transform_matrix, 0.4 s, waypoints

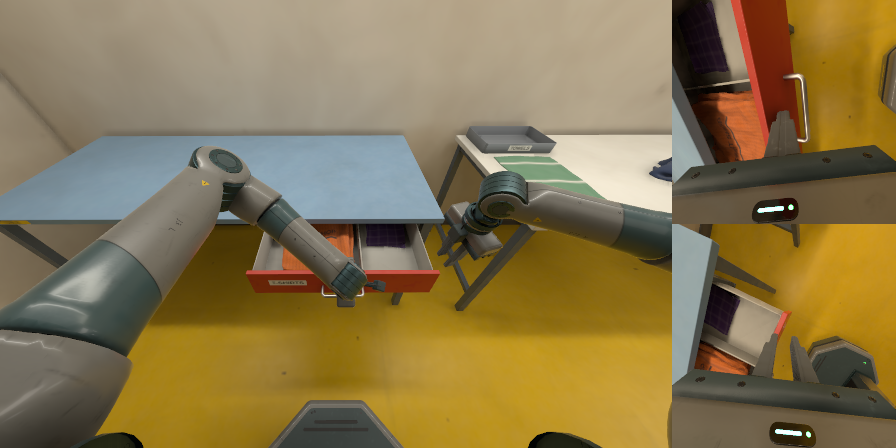R 516 -313 911, 17 0 -98, -95 -27 -17, 24. L 525 -27 757, 49 0 -87, -87 0 -49, 0. Base. Head 0 45. Camera 136 -3 1426, 71 0 -71, 0 -100 0
right matrix: 0.266 -0.948 0.174 0.516 -0.963 -0.269 0.003 -0.313 0.044 -0.168 -0.985 0.911; gripper: 0.024
left matrix: 0.002 -0.874 0.486 0.525 -1.000 -0.002 0.002 -0.027 -0.001 -0.486 -0.874 0.757; gripper: 0.000
base: 0.000 0.000 0.000
head: -0.001 0.784

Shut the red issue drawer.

right matrix: 0.266 -0.948 0.172 0.516 -0.963 -0.269 0.009 -0.312 0.038 -0.168 -0.985 0.911
left matrix: 0.002 -0.879 0.477 0.601 -1.000 -0.004 -0.003 -0.026 0.004 -0.477 -0.879 0.757
